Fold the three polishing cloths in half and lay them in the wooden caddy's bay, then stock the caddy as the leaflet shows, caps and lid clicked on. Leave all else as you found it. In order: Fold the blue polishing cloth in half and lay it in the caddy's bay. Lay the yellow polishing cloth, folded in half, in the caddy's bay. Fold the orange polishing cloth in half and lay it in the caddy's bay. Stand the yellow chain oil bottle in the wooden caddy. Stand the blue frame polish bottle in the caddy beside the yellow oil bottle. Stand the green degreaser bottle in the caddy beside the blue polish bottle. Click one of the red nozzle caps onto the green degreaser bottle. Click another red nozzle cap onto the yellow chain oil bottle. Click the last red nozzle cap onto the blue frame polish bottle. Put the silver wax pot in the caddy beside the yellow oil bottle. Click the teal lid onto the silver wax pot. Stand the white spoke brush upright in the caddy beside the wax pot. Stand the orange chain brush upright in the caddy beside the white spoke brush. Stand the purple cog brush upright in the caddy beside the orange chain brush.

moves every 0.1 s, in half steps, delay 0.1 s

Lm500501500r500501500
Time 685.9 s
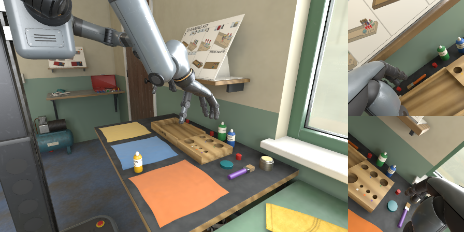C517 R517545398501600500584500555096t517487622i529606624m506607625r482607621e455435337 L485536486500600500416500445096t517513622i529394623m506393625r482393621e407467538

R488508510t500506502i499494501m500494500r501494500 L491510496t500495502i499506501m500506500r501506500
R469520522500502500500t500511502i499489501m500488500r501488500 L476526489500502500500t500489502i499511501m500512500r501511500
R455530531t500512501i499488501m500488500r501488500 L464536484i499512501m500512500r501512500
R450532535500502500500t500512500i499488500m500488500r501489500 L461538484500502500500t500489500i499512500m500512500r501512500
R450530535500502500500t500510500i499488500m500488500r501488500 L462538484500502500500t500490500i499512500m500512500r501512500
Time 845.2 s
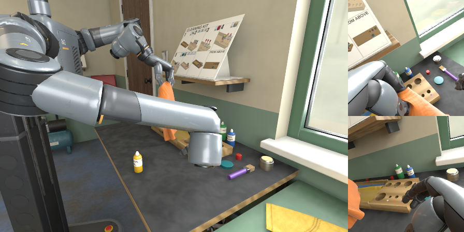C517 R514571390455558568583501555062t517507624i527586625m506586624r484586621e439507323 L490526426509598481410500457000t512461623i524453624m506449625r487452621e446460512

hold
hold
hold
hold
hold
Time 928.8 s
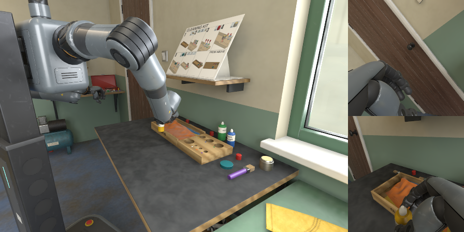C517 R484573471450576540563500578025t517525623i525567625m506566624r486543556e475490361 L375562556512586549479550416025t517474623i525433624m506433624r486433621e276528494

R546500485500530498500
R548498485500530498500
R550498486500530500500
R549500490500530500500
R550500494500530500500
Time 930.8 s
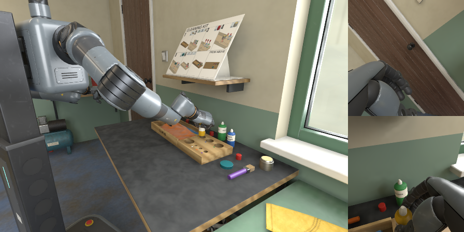C517 R534577467502576565600500497025t517525623i525567625m506567625r486543556e466515361 L375562556512586549479550416025t517474623i525433624m506433624r486433621e276528494

R500500500
R504502501
R506504499
R504504499
R502504500
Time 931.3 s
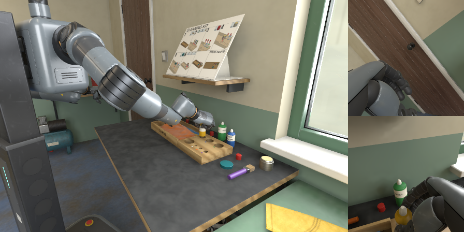C517 R535578467502576565600500497025t517525623i525567625m506567625r486543556e467515362 L375562556512586549479550416025t517474623i525433624m506433624r486433621e276528494

R502506500
R500506500
R500506500
R500506500
R500506500
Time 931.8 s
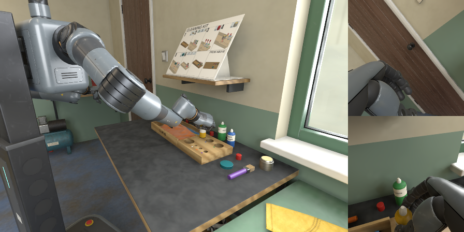C517 R535579467502576565600500497025t517525623i525567625m506567625r486543556e466516362 L375562555512586549479550416025t517474623i525433624m506433624r486433621e276528494

R500506500
R498508500
R498508500
R500510500
R500510500
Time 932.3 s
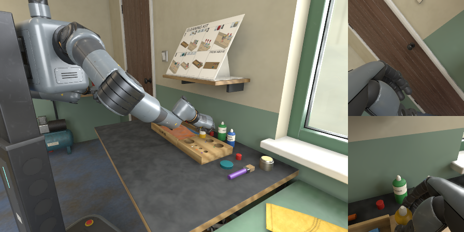C517 R535582467502576565600500497025t517525623i525567625m506567625r486543556e465518363 L375562555512586549479550416025t517474623i525433624m506433624r486433621e276528494

R500510500
R500510500
R500510500
R500510500
R500510500
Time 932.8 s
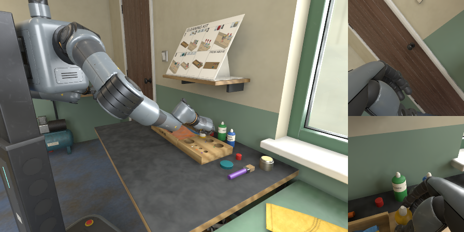C517 R535585467502576565600500497025t517525623i525567625m506567625r486543556e465521364 L375562555512586549479550416025t517474623i525433624m506433624r486433621e276528494

R500508500
R498506500
R498504500
R500506498
R500500500
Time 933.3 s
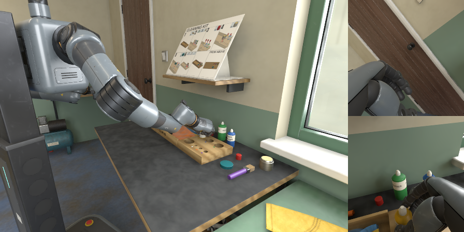C517 R535586467502576565600500497025t517525623i525567625m506567624r486543556e464522364 L375562555512586549479550416025t517474623i525433624m506433624r486433621e276528494

hold
hold
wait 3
Rt501510498i500495499m500495498
Rt500501500i500499500m500499500
Rt500499500i500501500m500501500
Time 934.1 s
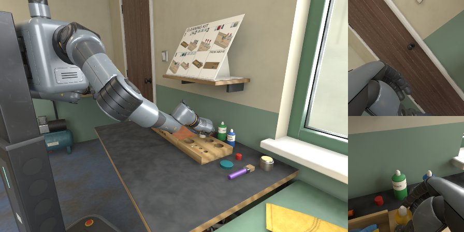C517 R535586467502576565600500497025t517525623i525567625m506567624r486543556e464522364 L375562555512586549479550416025t517474623i525433624m506433624r486433621e276528494

Rt500499500i500502500m500502500
Rt500499500i500502500m500502500
Rt500498500i500503500m500503500
Rt500492500i501508500m500508500r500499503
Rt500490500i501510500m500511500r500499505
Rt500493500m500508500r500499505
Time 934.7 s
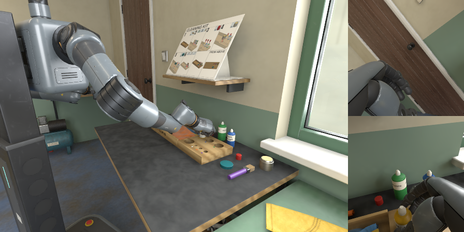C517 R535586467502576565600500497039t517518624i526574625m506574625r487542558e464522364 L375562555512586549479550416025t517474623i525433624m506433624r486433621e276528494

Rr500499505
Rr500499505
Rr500499504
Rr500499503
hold
hold
